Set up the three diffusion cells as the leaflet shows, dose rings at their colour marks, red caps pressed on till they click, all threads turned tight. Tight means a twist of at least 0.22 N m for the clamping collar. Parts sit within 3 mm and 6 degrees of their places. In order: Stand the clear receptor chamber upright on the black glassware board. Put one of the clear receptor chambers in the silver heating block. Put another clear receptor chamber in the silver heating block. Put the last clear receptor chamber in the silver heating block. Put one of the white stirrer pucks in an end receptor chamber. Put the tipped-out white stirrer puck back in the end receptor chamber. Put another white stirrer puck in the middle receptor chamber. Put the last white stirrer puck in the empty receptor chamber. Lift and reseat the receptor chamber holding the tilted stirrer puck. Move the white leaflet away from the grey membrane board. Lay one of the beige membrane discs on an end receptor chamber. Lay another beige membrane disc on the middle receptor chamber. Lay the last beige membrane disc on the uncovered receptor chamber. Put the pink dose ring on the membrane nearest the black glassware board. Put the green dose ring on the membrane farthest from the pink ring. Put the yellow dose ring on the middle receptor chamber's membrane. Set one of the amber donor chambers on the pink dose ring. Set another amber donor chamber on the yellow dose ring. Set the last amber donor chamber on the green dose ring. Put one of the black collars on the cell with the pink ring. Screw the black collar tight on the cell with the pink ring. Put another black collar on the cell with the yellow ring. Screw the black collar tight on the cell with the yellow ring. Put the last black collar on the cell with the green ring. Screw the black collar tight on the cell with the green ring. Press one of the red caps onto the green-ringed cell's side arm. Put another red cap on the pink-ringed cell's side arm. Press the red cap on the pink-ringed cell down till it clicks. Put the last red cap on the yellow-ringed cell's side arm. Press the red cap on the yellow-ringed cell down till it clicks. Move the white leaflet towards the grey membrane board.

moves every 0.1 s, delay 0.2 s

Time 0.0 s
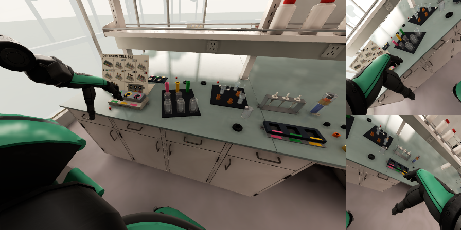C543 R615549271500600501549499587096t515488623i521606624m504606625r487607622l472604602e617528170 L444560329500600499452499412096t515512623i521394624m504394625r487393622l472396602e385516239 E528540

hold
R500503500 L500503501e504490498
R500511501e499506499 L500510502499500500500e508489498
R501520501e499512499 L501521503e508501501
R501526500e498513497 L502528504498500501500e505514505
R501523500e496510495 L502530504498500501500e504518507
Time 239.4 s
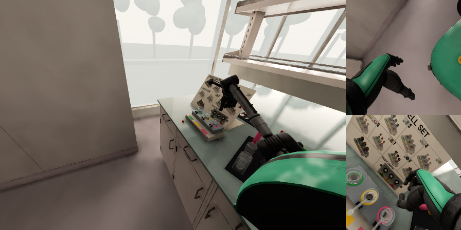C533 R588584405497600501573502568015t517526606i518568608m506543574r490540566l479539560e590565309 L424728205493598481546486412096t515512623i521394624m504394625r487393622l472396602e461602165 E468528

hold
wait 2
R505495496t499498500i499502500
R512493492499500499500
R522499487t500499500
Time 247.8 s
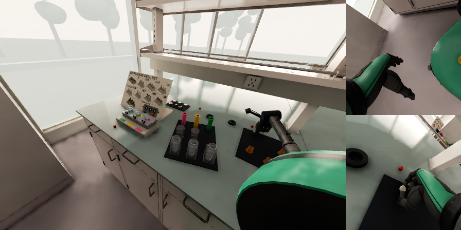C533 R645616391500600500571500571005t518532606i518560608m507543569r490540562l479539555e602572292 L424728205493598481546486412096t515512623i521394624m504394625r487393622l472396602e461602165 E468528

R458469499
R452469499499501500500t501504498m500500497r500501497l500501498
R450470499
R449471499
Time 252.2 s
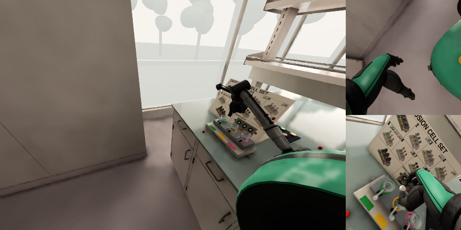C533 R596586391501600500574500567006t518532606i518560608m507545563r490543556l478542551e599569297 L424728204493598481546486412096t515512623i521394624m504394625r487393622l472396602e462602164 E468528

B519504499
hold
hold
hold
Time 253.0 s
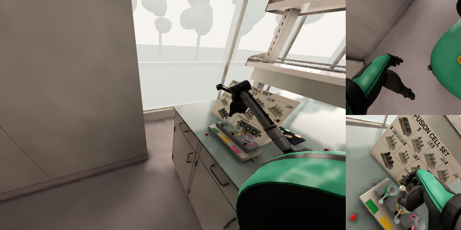C533 R596586391500600500574500567006t518532606i518560608m507545563r490543556l478542551e599569298 L424728204493598481546486412096t515512623i521394624m504394625r487393622l472396602e461602165 E468528

hold
hold
hold
R500505503
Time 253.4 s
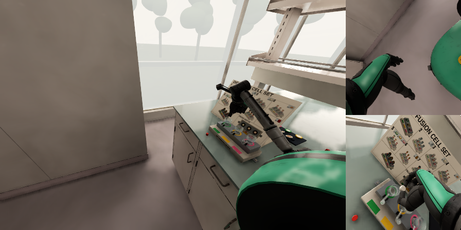C533 R596585391500600500574500567006t518532606i518560608m507545563r490543556l478542551e599569298 L424728205493598481546486412096t515512623i521394624m504394625r487393622l472396602e461602165 E468528

R500511503
R501515503501500501500
R501516501
R501514500
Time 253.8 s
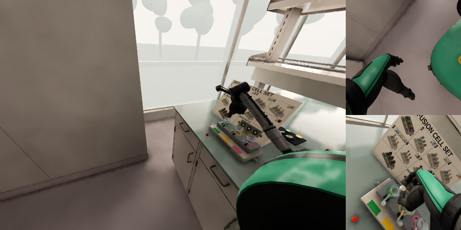C533 R596588392500600500574500567006t518532606i518560608m507545563r490543556l478542551e599570298 L424728204493598481546486412096t515512623i521394624m504394625r487393622l472396602e461602165 E468528

R500511500
R500507500
R500504500
hold
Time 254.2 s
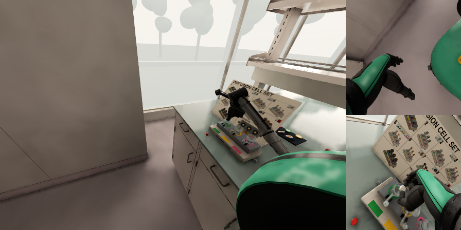C533 R597594392499600501574500567006t518532606i518560608m507545563r490543556l478542551e598573296 L424728205493598481546486412096t515512623i521394624m504394625r487393622l472396602e461602165 E468528

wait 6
R499499501
hold
hold
hold
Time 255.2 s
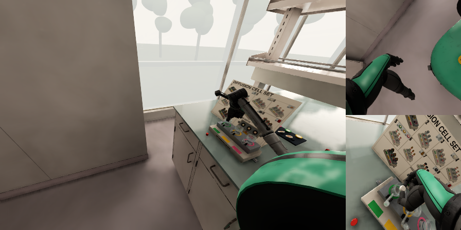C533 R596594393500600501574500567006t518532606i518560608m507545563r490543556l478542551e598573296 L424728205493598481546486412096t515512623i521394624m504394625r487393622l472396602e461602165 E468528

R499499500
R498500501
hold
hold
R500499500
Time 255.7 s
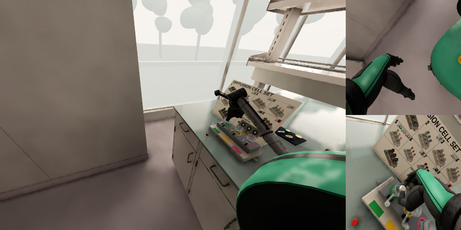C533 R596594393500600501574500567006t518532606i518560608m507545563r490543556l478542551e598573297 L424728205493598481546486412096t515512623i521394624m504394625r487393622l472396602e461602165 E468528

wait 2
Rt500502499i501497499
Rt500499500i500499500
Ri500501500
Rt500498500i500501500
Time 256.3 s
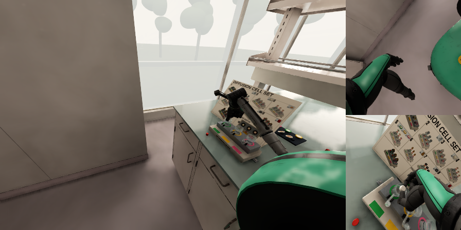C533 R596594393500600501574500567006t518532606i518561608m507545563r490543556l478542551e598573297 L424728205493598481546486412096t515512623i521394624m504394625r487393622l472396602e461602165 E468528

Rt500498500i500502499
Rt500497500i500503500
Rt499495500i499506499m500499504r500500503l500499503
Rt499497500m500500506r500499504
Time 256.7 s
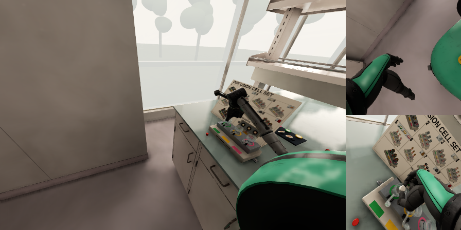C533 R596594393500600501574500567009t518530607i518563608m507545563r490543556l478542551e598573297 L424728205493598481546486412096t515512623i521394624m504394625r487393622l472396602e461602165 E468528

Ri499503500m500500506r500498507l501498506
Rm500500506l500500503
R500497500m500499505r500501503l500500503
R500491500r500500502
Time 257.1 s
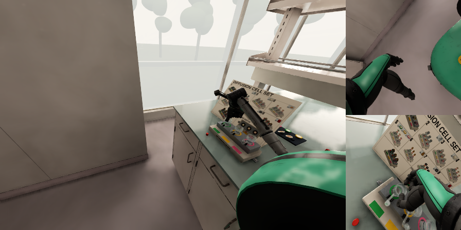C533 R596594393500600501574500567016t517526607i517568608m507545569r490541562l478540556e598573297 L424728205493598481546486412096t515512623i521394624m504394625r487393622l472396602e461602165 E468528

R505483502500498500500r500500502l500500502
R513476504500494500500m500500501l501500501
R525474508500492501500r500499501l501500501
R535475511500491501500r500499501
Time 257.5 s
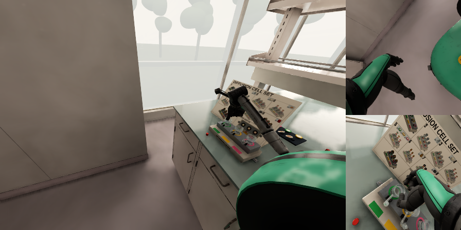C533 R597590394500600501573500569016t517526607i517569608m507544574r490541565l478540558e599570298 L424728205493598481546486412096t515512623i521394624m504394625r487393622l472396602e461602165 E468528

R536480511501491501500l500499501
R529485509501492501500
R519491506501494501500
R510494504500496500500
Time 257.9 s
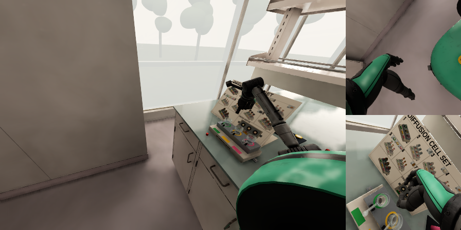C533 R609581397498600501564501576016t517526607i517569608m507544574r490540566l479540559e601565299 L424728205493598481546486412096t515512623i521394624m504394625r487393622l472396602e461602165 E468528

R505497502
hold
hold
hold
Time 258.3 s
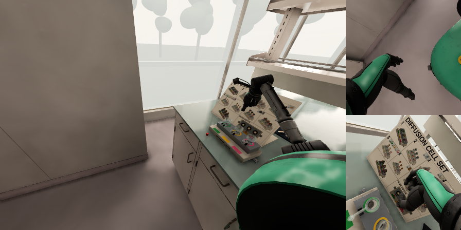C533 R614578399497600501559501580016t517526607i517569608m507544574r490540566l478539559e602562300 L424728205493598481546486412096t515512623i521394624m504394625r487393622l472396602e461602165 E468528

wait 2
Rt500500501i500501502m500500501
Rt501494509i500508511m499500512
Rt500481516i502522517m498514534
Rt500470514i502531512m499537545
Rt498471507i505525504m501557535
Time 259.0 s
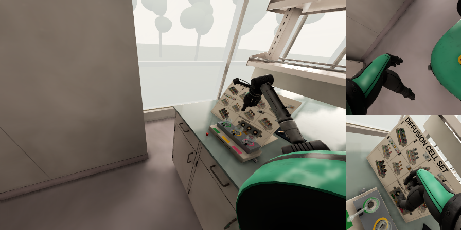C533 R614578399497600501560501580022t518522613i517575617m506543583r490540566l478539559e602562300 L424728205493598481546486412096t515512623i521394624m504394625r487393622l472396602e461602165 E468528

Rt499481501i506513500m502547515
Rt498492499
Rm500509499
hold
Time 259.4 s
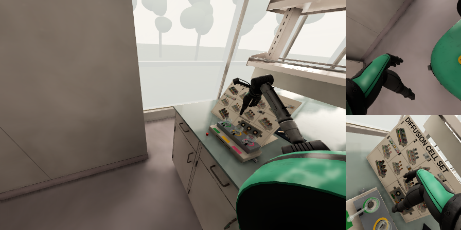C533 R614578399497600501560501580096t516489624i523606624m506601626r490540566l478539559e602562300 L424728205493598481546486412096t515512623i521394624m504394625r487393622l472396602e461602165 E468528

hold
R496502499500495500500t500505502i500494501m500495500
R492505498500490500500t500511502i500489501m500489500
R488507497500486499500t500515501i500490500m500488500
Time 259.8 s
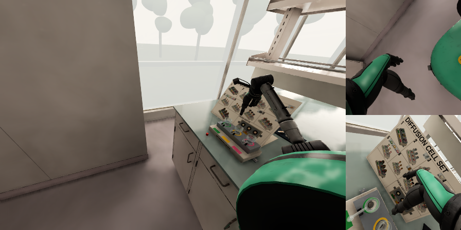C533 R614578399497600501559501581096t515488623i524604625m506606625r490540566l478539559e602563299 L424728205493598481546486412096t515512623i521394624m504394625r487393622l472396602e461602165 E468528

R486507497500484499500t500511500m500488500
R483506496501482500500i500493499m500488500
R483505496500481500500i500491500m500490500
R483505496500481499500t500502498i500496500m500495500
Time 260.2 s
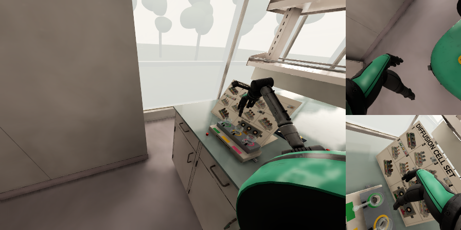C533 R609581398498600500541500591072t515504627i524591626m506590625r490540566l478539559e602567297 L424728205493598481546486412096t515512623i521394624m504394625r487393622l472396602e461602165 E468528

R484504496500482499500i500496500m500498500
R484505495500482500500t500504500m500497499r500500499
R485505495500482500500i500499500m500499500r500501500e502503495
R486505495501481500500r500500501
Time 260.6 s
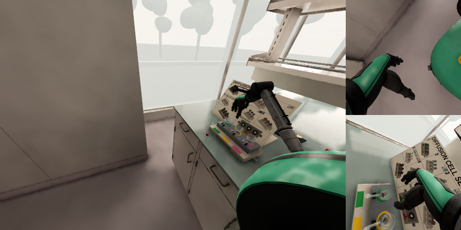C533 R603583396499600500519500598063t515506624i524584626m506583625r490540566l478539559e601569295 L424728205493598481546486412096t515512623i521394624m504394625r487393622l472396602e461602165 E468528

R488504496501482500500t500506500i500497500m500498500r500500499l501500499
R491503497500485500500t500502500i500499500m500501500r500499500l501500500
R495502498500489500500t500503500i500499500m500499500r500500499
R497501499500494500500t499500500i500501500m500501500r500500501l500500501
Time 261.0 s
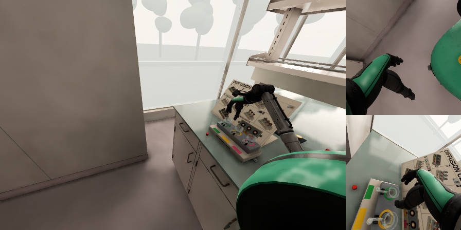C533 R597585394500600501489499599055t515511624i524581626m506581625r490540566l479539559e602571293 L424728205493598481546486412096t515512623i521394624m504394625r487393622l472396602e461602165 E468528

R498501499500497500500
hold
hold
hold
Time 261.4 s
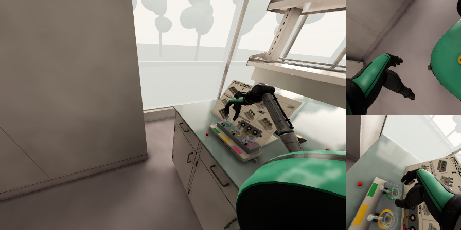C533 R595586394500600501481499598055t515511624i524582626m506582625r490540566l479539560e602571293 L424728205493598481546486412096t515512623i521394624m504394625r487393622l472396602e461602165 E468528

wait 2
R500505501
R500510501499500500500
R500514501
R500514501
R500513500
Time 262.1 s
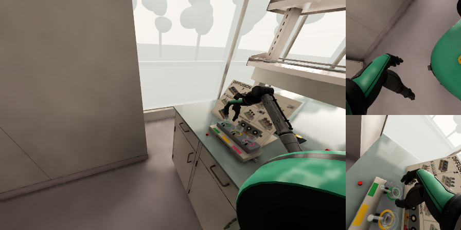C533 R595589394500600500481500598056t515511624i524582626m506582625r490540566l479539560e601572293 L424728205493598481546486412096t515512623i521394624m504394625r487393622l472396602e461602165 E468528

R500510500
R500506500
R500503500
R500501499
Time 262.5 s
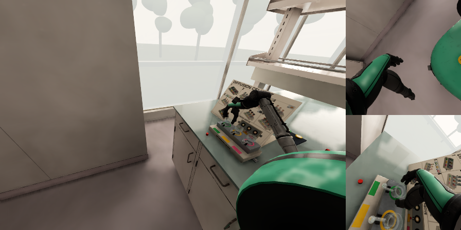C533 R595594394500600500481500598056t515511624i524582626m506582625r490540566l479539560e601574292 L424728205493598481546486412096t515512623i521394624m504394625r487393622l472396602e461602165 E468528

hold
hold
hold
Rt500506500i500495500m500494500
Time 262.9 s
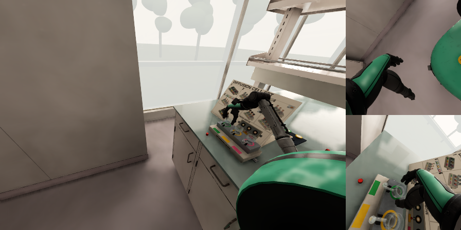C533 R595594394500600500481500598056t515511624i524582626m506582625r490540566l479539560e601574292 L424728205493598481546486412096t515512623i521394624m504394625r487393622l472396602e461602165 E468528

Rt500511500i500489500m500489500
Rt500512500i500488500m500488500
Rt500501500i500499500m500499500
Rt501505499i500498499m500499499r500500499l500500499
Rt502514497i499494498m500495498r500500497l500500497
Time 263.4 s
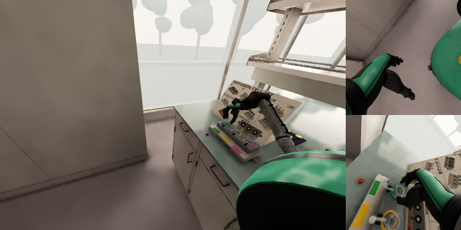C533 R595594394500600500481500598037t515520625i524573626m506571625r490540566l479539560e601574292 L424728205493598481546486412096t515512623i521394624m504394625r487393622l472396602e461602165 E468528

Rt502521495i499489498m500491497l501500497
Ri499490498r500500497
R500497500t502520495i499488498m500490498r500500497l501501498
R500491500r500500497l500500498
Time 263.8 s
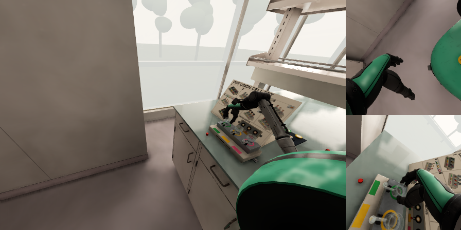C533 R595594394500600500481500598035t515522624i524572625m506571625r490540564l479539557e601574292 L424728205493598481546486412096t515512623i521394624m504394625r487393622l472396602e461602165 E468528

R500482501m500490497r500500497l500500498
R499473500t501521495r500500497l500500498
R500465500
R500460500r500501497l500501498
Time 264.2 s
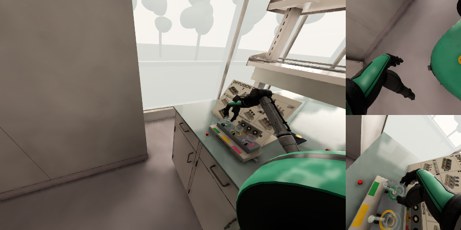C533 R595590394500600500481500598034t515522624i524572626m506570625r490540560l479540554e601572293 L424728204493598481546486412096t515512623i521394624m504394625r487393622l472396602e461602165 E468528

R500462500
R500468500
R492479496t502521494r499501499l500501499
R478490488
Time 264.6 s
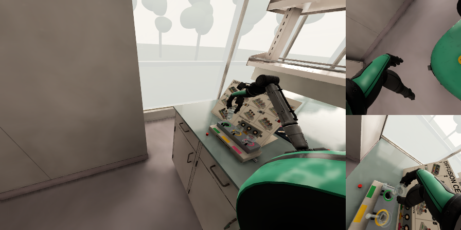C533 R595573394500600500481500598034t514522624i524571626m506570625r491541557l479541552e603564297 L424728205493598481546486412096t515512623i521394624m504394625r487393622l472396602e461602165 E468528

R479497479
R497499470t503521495r500502499
R518500477
R531500496
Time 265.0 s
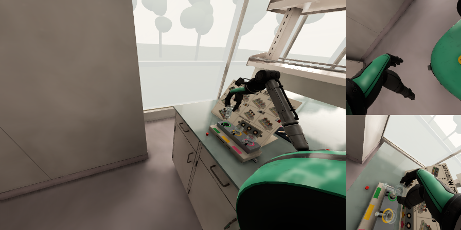C533 R589570388500600500481500598034t515522624i524572626m506570625r490541556l478541551e603566296 L424728204493598481546486412096t515512623i521394624m504394625r487393622l472396602e461602165 E468528

R523500517
R502500531
R483500524
R471499503
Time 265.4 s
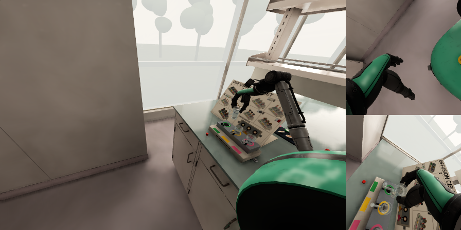C533 R597571389499600500481500598034t515522624i524572626m506570625r490543556l478542551e603568294 L424728205493598481546486412096t515512623i521394624m504394625r487393622l472396602e461602165 E468528

R476499482
R496499469
R518499477
R531500497
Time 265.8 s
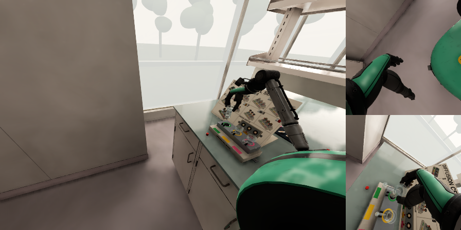C533 R589570388500600500481500598034t515522624i524572626m506570625r490543556l478542551e603566296 L424728204493598481546486412096t515512623i521394624m504394625r487393622l472396602e461602165 E468528

R523500518e506482507
R502500530
R483500523
R471499502
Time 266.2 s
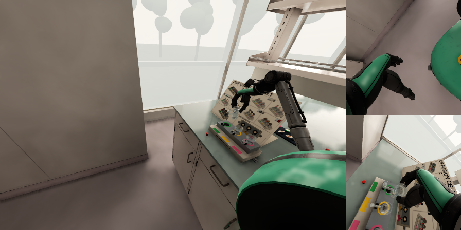C533 R598571389500600500481500598034t515522624i524572626m506570625r490543556l478542551e604567294 L424728205493598481546486412096t515512623i521394624m504394625r487393622l472396602e461602165 E468528

R476499482
R496499470
R518499477
R531500497
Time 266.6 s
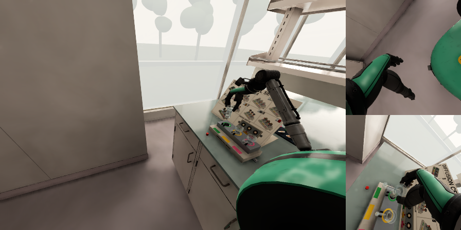C533 R590570387500600500481500598034t515522624i524572626m506570625r490543556l478542551e604568293 L424728204493598481546486412096t515512623i521394624m504394625r487393622l472396602e462602165 E468528

R523500517
R502500530
R490499527
R493499514
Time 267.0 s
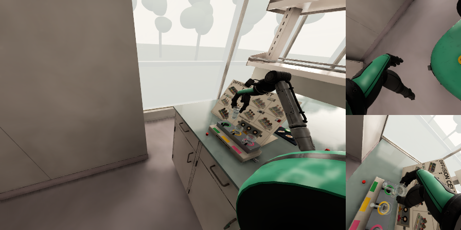C533 R597571390499600499481500598034t515522624i524572626m506570625r490543556l478542551e604564295 L424728204493598481546486412096t515512623i521394624m504394625r487393622l472396602e461602165 E468528

R498499503
R500499500
hold
hold
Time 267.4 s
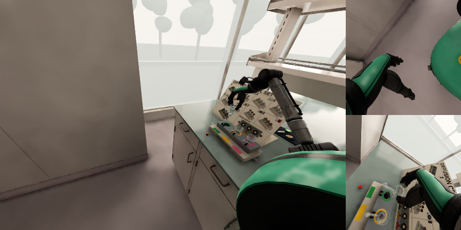C533 R595570394500600500481500598034t515522624i524572626m506570625r490543556l478542551e604561297 L424728205493598481546486412096t515512623i521394624m504394625r487393622l472396602e461602165 E468528

hold
hold
hold
R500509500
R500519500
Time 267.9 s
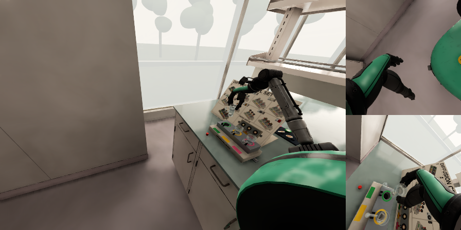C533 R595570394500600500481500598034t515522624i524572626m506570625r490543556l478542551e604561297 L424728204493598481546486412096t515512623i521394624m504394625r487393622l472396602e461602165 E468528

R500523499t501521495m500491497
R500520499500501500500
R501513499
R500507499
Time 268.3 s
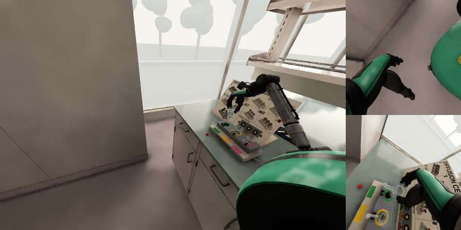C533 R595578394500600500481500598034t515522624i524572626m506570625r490543556l478542551e603566295 L424728204493598481546486412096t515512623i521394624m504394625r487393622l472396602e461602165 E468528

hold
R500501500
hold
hold
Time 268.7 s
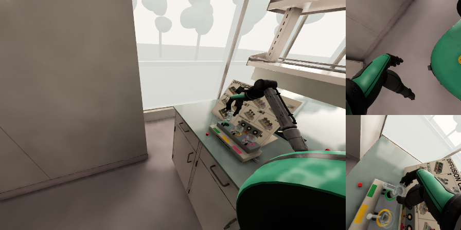C533 R595581394500600500482500598034t515522624i524572626m507570625r490543556l478542551e603567295 L424728204493598481546486412096t515512623i521394624m504394625r487393622l472396602e461602165 E468528

hold
R500501500
R500503499500500501500
R500505499501500502500
R501505499
R501505499501500501500
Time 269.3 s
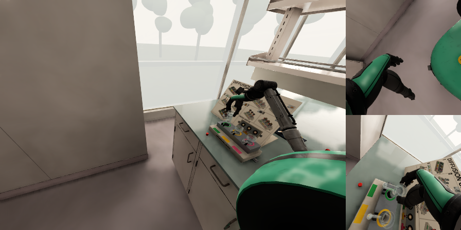C533 R596582394499600500482500598034t515522624i524572626m507570625r490543556l478542551e603568294 L424728204493598481546486412096t515512623i521394624m504394625r487393622l472396602e461602165 E468528

R501505499501500502500
R500506499
R500506499
R500505499
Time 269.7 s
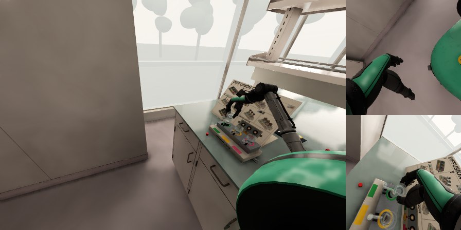C533 R596584394496600502482498598034t515522624i524572626m507570625r490543556l478542551e602571293 L424728204493598481546486412096t515512623i521394624m504394625r487393622l472396602e461602165 E468528

R500505500
R500505500
R500506500
R500506500
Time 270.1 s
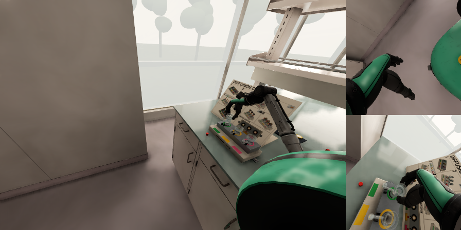C533 R596587393496600502482498598034t515522624i524572626m507570625r490543556l478542551e602572292 L424728204493598481546486412096t515512623i521394624m504394625r487393622l472396602e461602165 E468528

R500505500
R500505500
R500505500
R499506500
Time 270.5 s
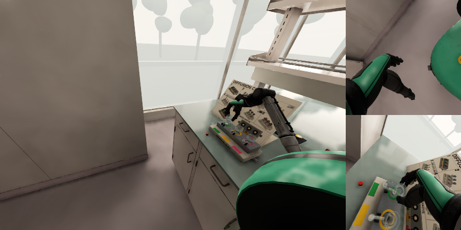C533 R596589394496600502482498598034t515522624i525572626m507570625r490543556l478542551e601573292 L424728204493598481546486412096t515512623i521394624m504394625r487393622l472396602e461602165 E468528

R499506500
R500506499
R500505499
R500505500
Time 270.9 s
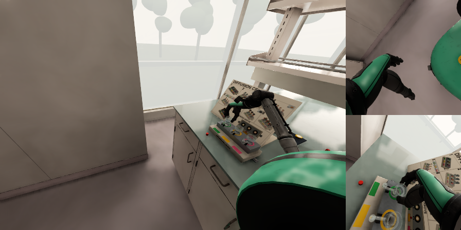C533 R596592393496600501482498598034t515522624i525572626m507570625r490543556l478542551e601574291 L424728204493598481546486412096t515512623i521394624m504394625r487393622l472396602e461602165 E468528

R500505500
R500505500
hold
R500502500
